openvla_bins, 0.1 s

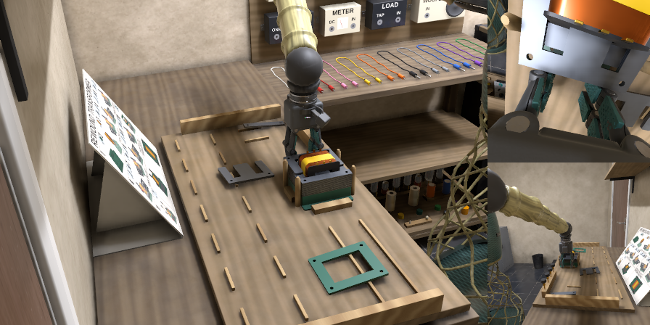R 146 -17 1330, 5 86 50, -96 18 -22, 47. Camera 728, -5 -86 -51

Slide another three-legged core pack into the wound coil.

129 130 124 128 128 128 106
